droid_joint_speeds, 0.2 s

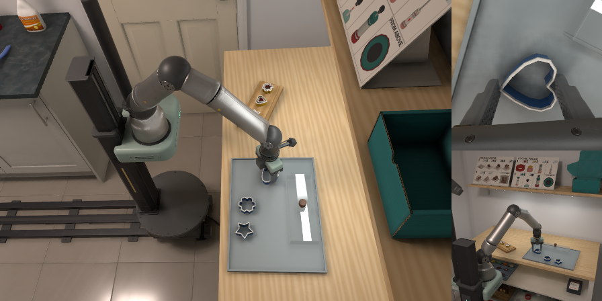R joints 40 35 19 100 -15 47 -42, 515 -230 910, 0 0 -100, 48 -88 0, 61. Torso joints 511. Camera 445 -937 2087, -6 57 -82, 100 1 -7

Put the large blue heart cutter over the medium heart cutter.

[0.02, -0.06, 0.02, -0.01, 0.03, 0.07, -0.02, 0.54, 0.000]
